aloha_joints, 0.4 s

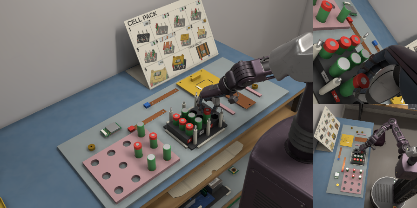R joints 102 73 -115 125 59 -45 43, 453 -216 961, 3 1 -100, 92 39 3, 19, tips 12 24 104, 20 56 105, 5 55 106, -9 36 47, -18 35 43. Torso joints 675. Base. Camera -83 443 1708, 59 -48 -65, -66 -75 -4
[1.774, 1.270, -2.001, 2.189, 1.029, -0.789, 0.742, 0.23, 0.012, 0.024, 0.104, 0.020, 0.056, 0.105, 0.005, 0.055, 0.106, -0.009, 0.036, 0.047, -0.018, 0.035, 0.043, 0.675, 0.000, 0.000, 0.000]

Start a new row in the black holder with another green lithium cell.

[1.741, 1.266, -2.007, 2.182, 0.986, -0.767, 0.764, 0.05, 0.013, 0.038, 0.100, 0.019, 0.048, 0.103, 0.005, 0.047, 0.102, -0.009, 0.036, 0.047, -0.018, 0.034, 0.043, 0.675, 0.000, 0.000, 0.000]
